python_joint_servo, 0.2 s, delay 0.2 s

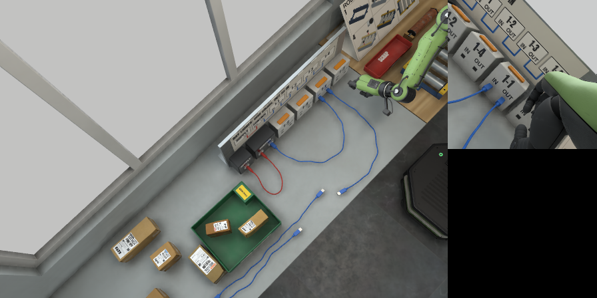R joints -41 67 102 -77 113, 253 -616 106, -8 -36 -93, 24 -91 33, 11, tips 17 28 106, 18 65 107, 6 43 74, -10 40 66. Torso joints 809. Base. Camera 1021 -279 1621, -13 -34 -93, -72 68 -15
arm.servo_j([-0.711, 1.167, 1.783, -1.351, 1.975])
arm.gripper.move(0.011)
arm.move_thumb(0.017, 0.028, 0.106)
arm.move_index(0.018, 0.065, 0.107)
arm.move_middle(0.006, 0.043, 0.074)
arm.move_ring(-0.010, 0.040, 0.066)
torso.move(0.809)
base.move(0.000, 0.000, 0.000)

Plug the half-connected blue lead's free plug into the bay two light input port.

arm.servo_j([-0.663, 1.078, 1.784, -1.400, 2.184])
arm.gripper.move(0.013)
arm.move_thumb(0.017, 0.027, 0.106)
arm.move_index(0.017, 0.066, 0.107)
arm.move_middle(0.006, 0.044, 0.074)
base.move(0.000, 0.000, -0.001)
